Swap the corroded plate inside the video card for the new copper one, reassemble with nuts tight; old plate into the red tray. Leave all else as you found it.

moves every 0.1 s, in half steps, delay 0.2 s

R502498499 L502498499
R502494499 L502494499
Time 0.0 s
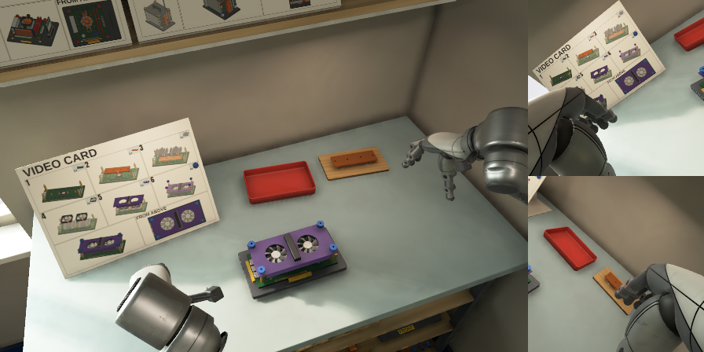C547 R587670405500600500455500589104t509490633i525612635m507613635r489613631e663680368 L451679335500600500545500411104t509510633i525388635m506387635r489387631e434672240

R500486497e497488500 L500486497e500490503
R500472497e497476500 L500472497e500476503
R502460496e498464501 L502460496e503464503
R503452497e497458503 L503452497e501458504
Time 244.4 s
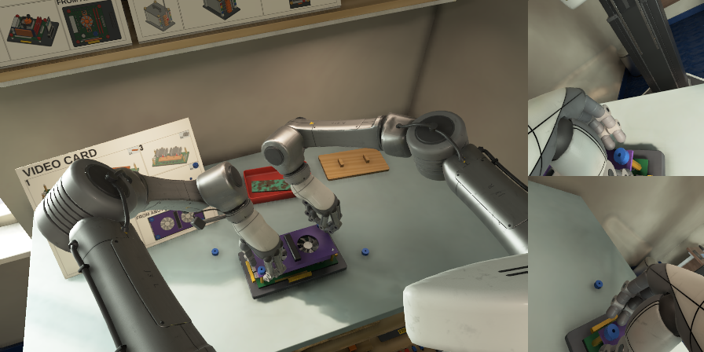C547 R530710407500600500579499438032t515527634i526575635m507575636r489544571e579632388 L492710374500600500421500561032t515474634i526426635m507425635r489456571e437608336

R524462488500486500500e519460505 L471460521500484500500
R543478480500474500500e531450506 L452478536500472500500e473516483
R567500474500462500500e548458508 L435504550500462500500e467542485
R575522472500458500500 L426526555500460500500e475550492
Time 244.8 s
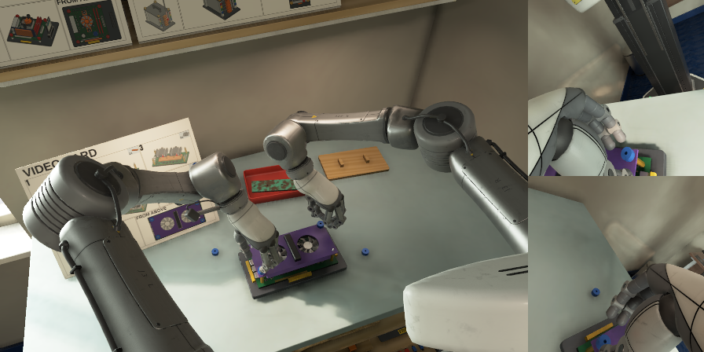C547 R533703406500600500582500442032t515527634i526575635m507575636r489544571e582625389 L489703377500600500418500557032t515474634i526426635m507425635r489456571e435604334

R577536471497458500500 L429536555501460502500e483548495
R570546472497460500500 L433546551501462502500e490554500
R564554474499464498500 L438554548501464502500e495560504
R550550480499472498500 L449554539501472502500e502562509
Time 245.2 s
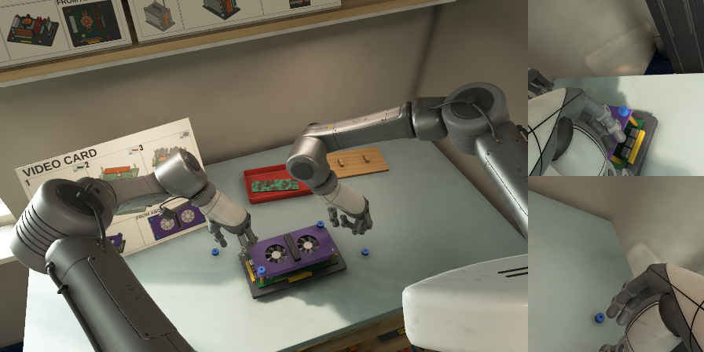C547 R547707401500600500595501470032t515527634i526575635m507575636r489544571e595618391 L474707389501600499405501530032t515474634i526426635m507425635r489456571e429613330

R534540485499480498500 L463546527501480502500e503552507
R518524491500490500500 L480528514503488500500e504534505
R509508495500496500500 L495512504
hold
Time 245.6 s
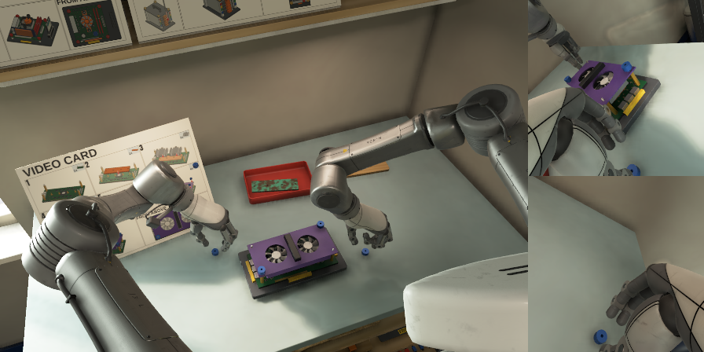C547 R558718397500600500600500492032t515527634i526575635m507575636r489544571e601621392 L462718398501600499400501509032t515474634i526426635m507425635r489456571e428624331

L503498497501500502500
hold
R499510498 L502508499
R500524497 L502520499
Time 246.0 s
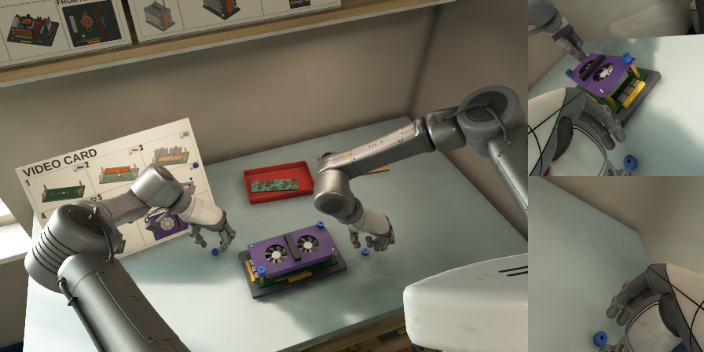C547 R559719396500600500600500494032t515527634i526575635m507575636r489544571e601621392 L461720398501600500400501507032t515474634i526426635m507425635r489456571e428625331

R502528499 L503528497
R502526499t500501500m500498499 L503526497m500501500
R502520499t501504500i500496500m500495499 L502518499t501496500i500503500m500504500
R502510499t501508500i500493500m500491500 L502510499t501493500i500507500m500508500
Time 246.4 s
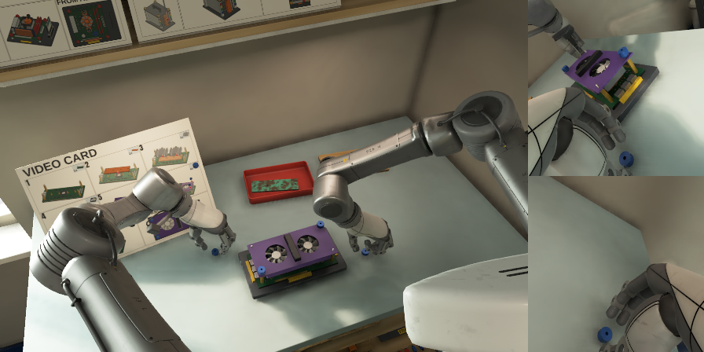C547 R559724396500600499600500493032t515527634i526575635m507575636r489544571e600624392 L461724398500600500400500507032t515474634i526426635m507425635r489456571e429628332

R502504499t502510500i500490500m500490500 L502504496t502490500i500510500m500510500
Rt500501500i500499500m500499500 Lt501491500i500507500m500505500
Rt501509498i499495499m499496498r500500499 Lt500497500i499504500m500505500
Rt502519493i498491497m499491496r500500497 Lt500497500i500503500
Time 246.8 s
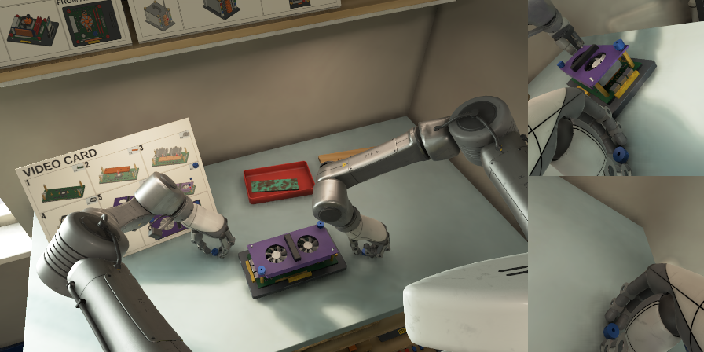C547 R559727396500600500600500493017t516534634i526568635m507567636r489544571e600627392 L461727399500600500400500507018t516467634i526432635m507433636r489456571e429631332

Rt503528489i498485495m499486494 Lt500495498i499503499m500504498r500500499
Rt502524490r500500497 Lt501483494i499507497m500507496r500500497
Rt502522491r500500497 Lt502477491i498510496m499510495
Rt501521492r500500497 Lt502479491r500500497
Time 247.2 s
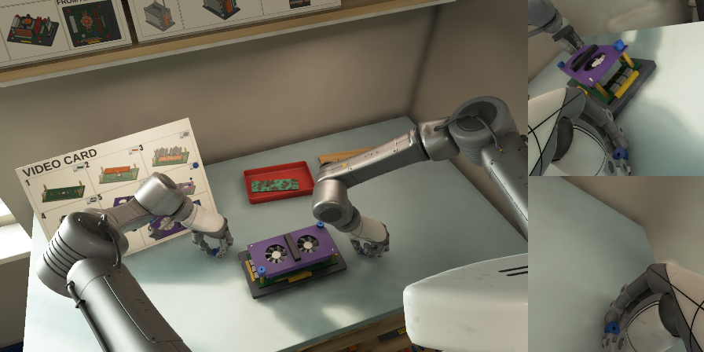C547 R559727396500600500600500493008t517540633i525565635m506563634r489544569e600627392 L461727399500600500400500507010t516463634i526437635m507437636r489456571e429631332

Rt501521491r500501497 Lt501481493i498510497m499510496r500500497
Rt501521491r500501497 Lt501485495i498509497m500509496r500500497
R500494497t501520491m500489495r500501497 L503494497t500486495i498510497r500500497
R500484497t501519492r500501497 L503484497t501485495r500499497
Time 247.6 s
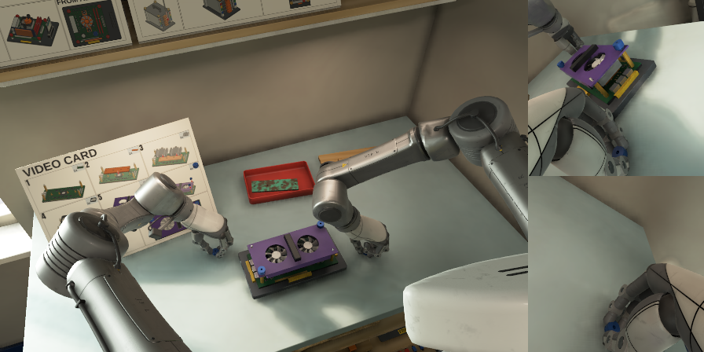C547 R559727396500600500600500493005t517542633i526563634m506563634r489544565e600627392 L461727398500600500400500507006t517459633i526436635m506437635r489456567e429631332

R500472497500496500500t500519492i497489496m500488495 L503472497500494500500t501484494m500508496r500499497
R496462495500478500500t500518493r500501498 L509460495500478500500t501484494r500499497
R489456493500456500500t500518493r500501499 L516454495500458500500t501484495i498508497
R481458490500434500500t500518492 L524456491500434500500t501482493i498509496m500509496r500499498
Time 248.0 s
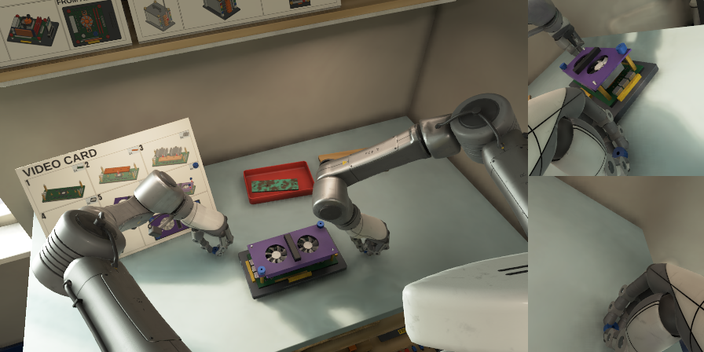C547 R559724396500600500600500495001t518544631i525562634m506561633r489545561e600624392 L462724398500600500400500505007t517461633i526437635m506438635r489455563e428628331

R477462488502420499500t500518492m499491496 L530460489500418500500t501480492i498511496m500510496
R474468487502414499500t499517493m499492496 L532466489500412500500t501477491i498512496m500511495r500499499
R476474489500412500500t499517493e487450490 L535470489503410500500t501477490i497512495m499512494
R477478490500412500500t499517493i499489496 L535474489503410500500t501478491i497512495
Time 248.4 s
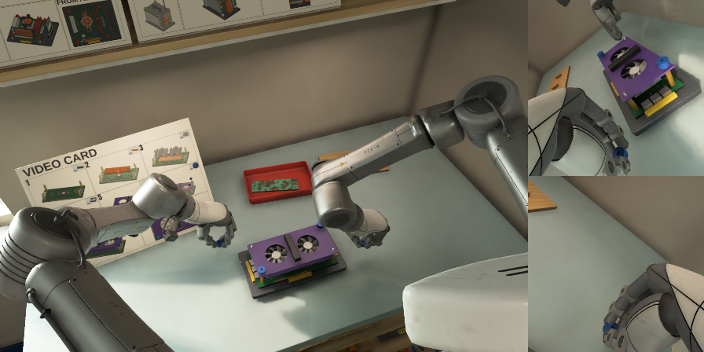C547 R555715395500600500592500540002t518543632i525562634m506560633r489546560e598614391 L466715397500600499408499460007t517461633i526437635m507438635r489454560e421616323

R477478490500412500500t499517493m501493496 L535478489500412500500t501480492m499511495
R477480488498412501500t499516493i498490496m501493497 L536480491500412500500t501479491e548442531
R477482488500412503500t498515494i498490496m500494497 L535480492501410502500t501479491e541470531
R476484489501414502500t498516494 L532484489500410503500t501479492e532500533
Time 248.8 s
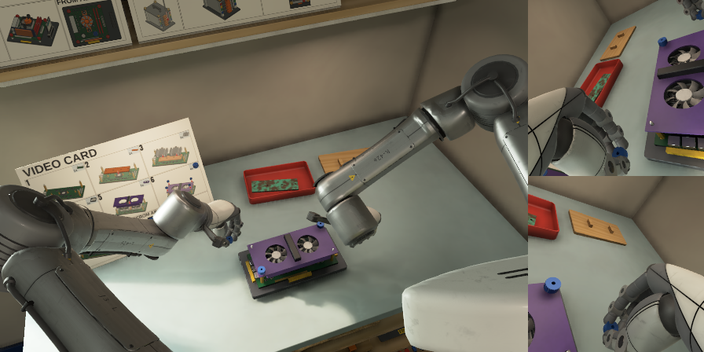C547 R549710393501600500545500589003t517542633i526563635m506560634r489546560e597603389 L474710395501600499454500411006t517460633i525437635m506438635r489454560e423601321

R476484489501414502500t499518493 L531488488501412504500t501479492e525528537
R474486490498412501500t499518493i497489496m500493497 L531490488500412503500t501479492e543530550
R476488489498414501500t499519493 L534492488498412504500t500480492i498511496e569512563
R478492489500420503500t499521491i497487495m500492496 L535494489498418504500t500480492m499510495e579502562
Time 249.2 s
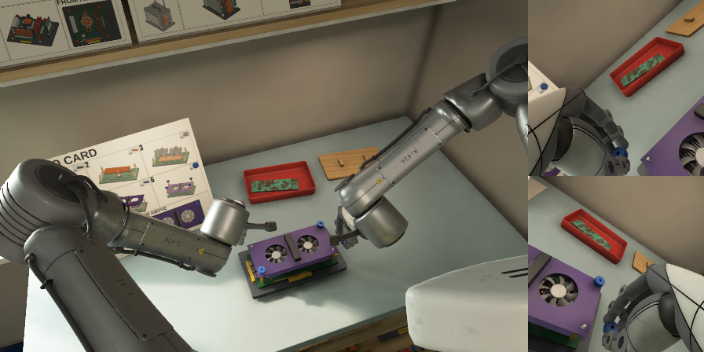C547 R543707390501600500480500598005t517541633i526564635m506561634r489546560e604595387 L480706394502600500520500402007t517460633i525437635m507438635r489454560e429599327

R484496493498432504500t499521492 L531498490498430504500t500480492e574506553
R491504495497456503500t499520492m500493497 L518508493500456503500t500480492m500510495e550512537
R493510498498480501500t499521492 L509514495500478503500t500479492e529516523
Rt499521492 Lt500480492
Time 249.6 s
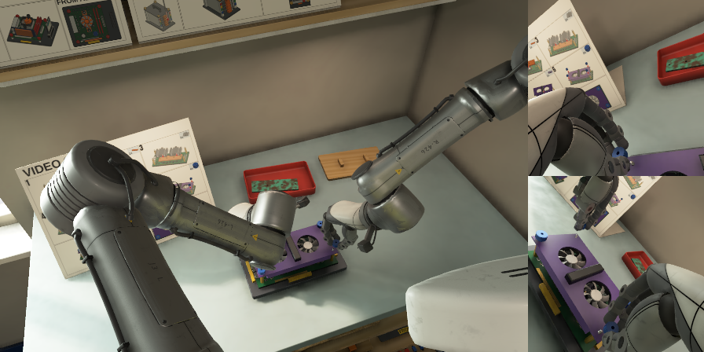C547 R538706388501600500427500568006t517540633i526565635m506561634r489546560e610588384 L487705392501600500573499431006t517460633i525437635m506438635r489454560e443601338

Rt499520492 Lt499487495i499508497m500507497
R500498497t498519492 L500498497t499487495
Rt498519492i497487495m500494497 Lt499486495
Rt498518493 Lt499484495
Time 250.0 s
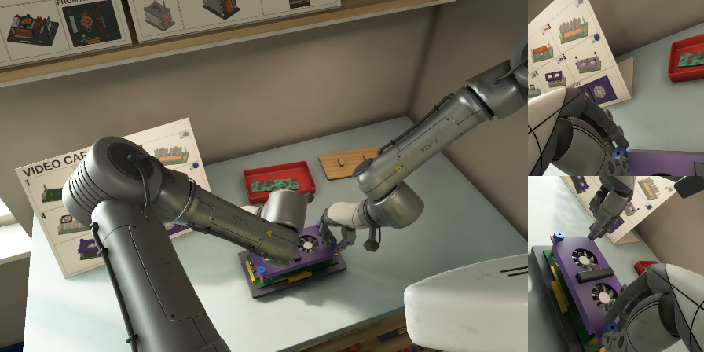C547 R537707388500600500421500561006t517540633i526565635m506561634r489546560e610589384 L488707392500600500579500439007t517461633i526437635m507438635r489454560e446602341

Rt498519492 Lt499484494i498508497
R499500498t498520492i497486495m500493497 Lt499484494
Rt498521492 Lt499484494
R497498497t499521492 Lt499484494
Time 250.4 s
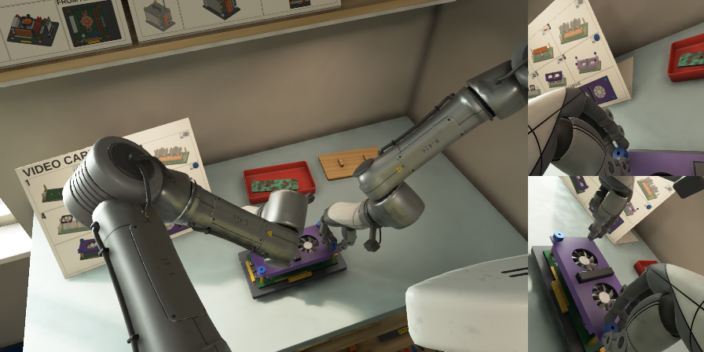C547 R537707388500600500421500562006t517540633i526565635m507561634r489546560e610589384 L488707392500600500579500438007t517461633i526438635m507438635r489454560e447602341

Rt498520492 Lt499484494m499508496
Rt498519492 Lt499484494
Rt498518493i497486495m500494497 Lt499484494
R503500500t498518493 L497500500t499484494
